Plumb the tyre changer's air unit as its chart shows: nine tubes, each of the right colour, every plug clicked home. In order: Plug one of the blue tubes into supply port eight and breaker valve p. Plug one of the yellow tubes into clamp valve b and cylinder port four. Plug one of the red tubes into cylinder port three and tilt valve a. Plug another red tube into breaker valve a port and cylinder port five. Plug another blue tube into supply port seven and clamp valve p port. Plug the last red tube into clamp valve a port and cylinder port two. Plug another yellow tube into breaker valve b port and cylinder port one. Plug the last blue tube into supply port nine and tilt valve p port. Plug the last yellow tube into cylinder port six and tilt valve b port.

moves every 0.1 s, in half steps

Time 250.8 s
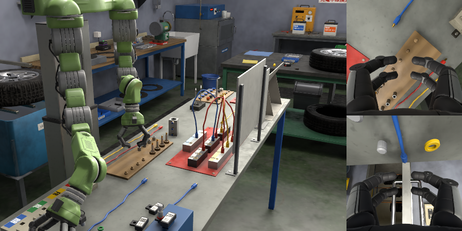C520 R415667444459562433585500448027t518478630i518521631m482522630r482478630e415615559 L460658591505597477402500481027t518522631i518478630m482479630r482522631e443606682

hold
hold
hold
hold
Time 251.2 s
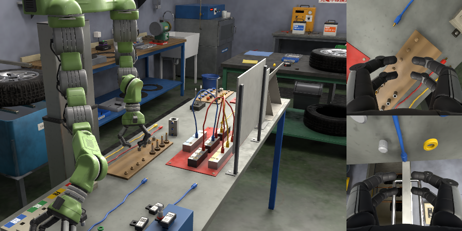C520 R416665446459562433585500448027t518478630i518521631m482522630r482478630e415615559 L461657592504597476402500481027t518522631i518478630m482479630r482522631e443606682

hold
hold
hold
L501498506
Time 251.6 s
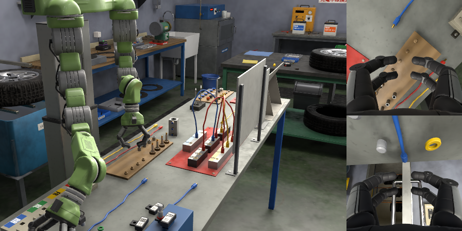C520 R415666444459562433585500448027t518478630i518521631m482522630r482478630e414615559 L460658591505597477402500481027t518522631i518478630m482479630r482522631e443606682

hold
hold
R496496499
R491494494498500500500
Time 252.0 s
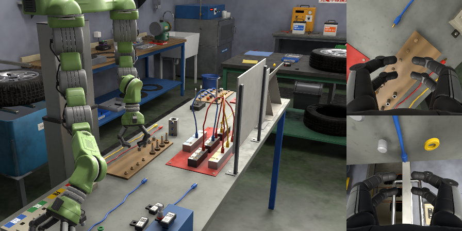C520 R415666445459562433585500448027t518478630i518521631m482522630r482478630e415615559 L460657592505597476402500481027t518522631i518478630m482479630r482522631e443606682

hold
R496494501
hold
hold
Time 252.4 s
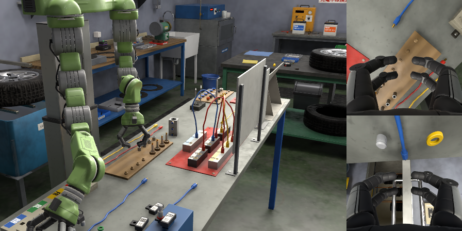C520 R414665444459562433585500448027t518478630i518521631m482522630r482478630e414615559 L460658591505597476402500481027t518522631i518478630m482479630r482522631e443606682

hold
R500498502
R500506500500498500500
R499526496500490500500
